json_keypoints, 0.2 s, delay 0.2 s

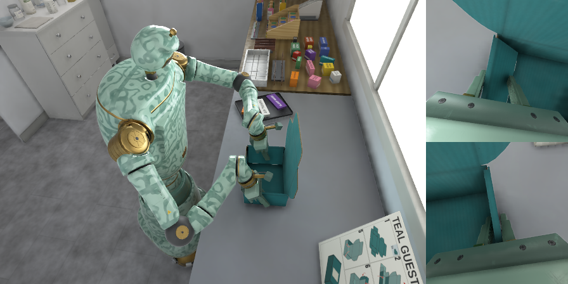R 534 -174 25, 54 -7 -84, 9 -99 14, 17. L 520 52 54, 33 9 -94, 7 -99 -7, 46. Base. Camera 510 -736 927, -20 67 -72, 98 21 -7
{"right": {"points": [468.4, -165.9, 125.6, 531.9, -156.1, 22.7, 535.2, -192.4, 27.8]}, "left": {"points": [480.9, 41.1, 166.6, 522.6, 19.3, 51.4, 517.8, 85.0, 56.2]}, "base": [0.0, 0.0, 0.000]}

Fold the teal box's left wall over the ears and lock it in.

{"right": {"points": [467.1, -164.7, 121.5, 532.6, -157.3, 19.7, 535.6, -191.4, 25.0]}, "left": {"points": [461.4, 43.0, 142.5, 520.0, 30.5, 33.5, 515.6, 95.4, 43.6]}}
